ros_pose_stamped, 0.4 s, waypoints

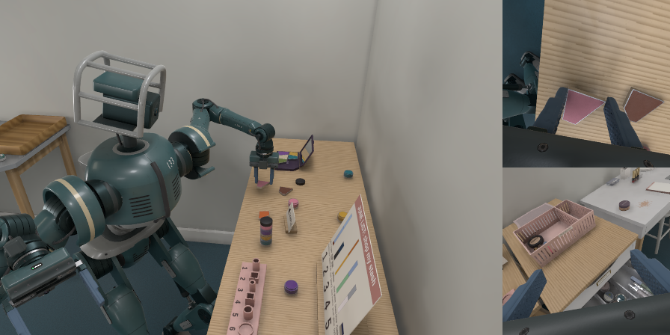R 376 -398 273, 88 -7 -46, -8 -100 0, 110. L 147 487 43, 0 0 -100, 86 51 0, 49. Base. Camera 908 -534 831, -55 67 -50, 78 63 -1
right_pose: {position: {x: 0.3764, y: -0.3983, z: 0.2729}, orientation: {x: 0.854, y: -0.037, z: 0.518, w: 0.020}}
right_gripper: {position: 0.1100}
left_pose: {position: {x: 0.1474, y: 0.4871, z: 0.0434}, orientation: {x: -0.496, y: -0.868, z: 0.002, w: 0.001}}
left_gripper: {position: 0.0488}
base: {forward: 0.0000, left: 0.0000, turn_left: 0.000}

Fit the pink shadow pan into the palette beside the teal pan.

left_pose: {position: {x: 0.1451, y: 0.5276, z: 0.0725}, orientation: {x: -0.613, y: -0.790, z: 0.002, w: 0.001}}
left_gripper: {position: 0.0449}
